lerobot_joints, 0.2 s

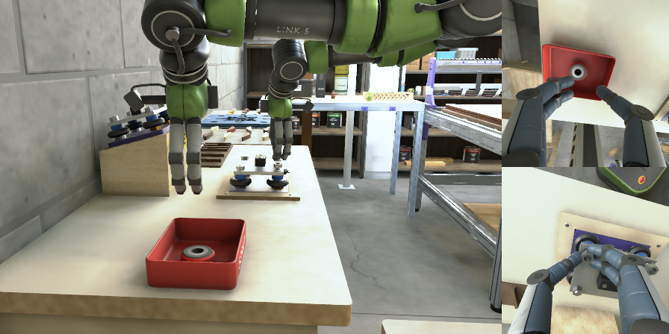R joints -21 18 66 -39 -76 -97, 579 -97 69, 0 1 -100, -58 81 1, 7, tips 0 -12 144, 12 13 146, -12 12 146. L joints 25 19 75 40 -94 90, 563 366 125, 0 0 -100, 38 -93 0, 32, tips 0 25 145, 12 -25 146, -12 -25 147. Torso joints 829. Base. Camera 259 896 291, 36 -90 -24, -93 -37 0
{"right_j1.pos": -21.3, "right_j2.pos": 18.1, "right_j3.pos": 66.0, "right_j4.pos": -39.4, "right_j5.pos": -76.2, "right_j6.pos": -97.1, "right_grip.pos": 5, "right_thumb_x.pos": 0.0, "right_thumb_y.pos": -11.7, "right_thumb_z.pos": 144.1, "right_index_x.pos": 11.5, "right_index_y.pos": 12.5, "right_index_z.pos": 145.8, "right_middle_x.pos": -11.5, "right_middle_y.pos": 12.0, "right_middle_z.pos": 145.9, "left_j1.pos": 25.0, "left_j2.pos": 18.6, "left_j3.pos": 74.7, "left_j4.pos": 40.3, "left_j5.pos": -94.3, "left_j6.pos": 89.8, "left_grip.pos": 26, "left_thumb_x.pos": 0.0, "left_thumb_y.pos": 24.8, "left_thumb_z.pos": 144.9, "left_index_x.pos": 11.5, "left_index_y.pos": -24.5, "left_index_z.pos": 146.5, "left_middle_x.pos": -11.5, "left_middle_y.pos": -24.8, "left_middle_z.pos": 146.5, "t1.pos": 829.1, "forward.pos": 0.0, "left.pos": 0.0, "turn_left.pos": 0.0}

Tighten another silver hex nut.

{"right_j1.pos": -21.3, "right_j2.pos": 26.1, "right_j3.pos": 53.8, "right_j4.pos": -37.4, "right_j5.pos": -94.5, "right_j6.pos": -67.9, "right_grip.pos": 0, "right_thumb_x.pos": 0.0, "right_thumb_y.pos": -3.4, "right_thumb_z.pos": 141.1, "right_index_x.pos": 11.5, "right_index_y.pos": 7.1, "right_index_z.pos": 143.3, "right_middle_x.pos": -11.5, "right_middle_y.pos": 4.3, "right_middle_z.pos": 143.2, "left_j1.pos": 25.0, "left_j2.pos": 18.6, "left_j3.pos": 74.7, "left_j4.pos": 40.3, "left_j5.pos": -94.3, "left_j6.pos": 89.8, "left_grip.pos": 26, "left_thumb_x.pos": 0.0, "left_thumb_y.pos": 24.9, "left_thumb_z.pos": 144.9, "left_index_x.pos": 11.5, "left_index_y.pos": -25.0, "left_index_z.pos": 146.4, "left_middle_x.pos": -11.5, "left_middle_y.pos": -24.6, "left_middle_z.pos": 146.5, "t1.pos": 829.1, "forward.pos": 0.0, "left.pos": 0.0, "turn_left.pos": 0.0}
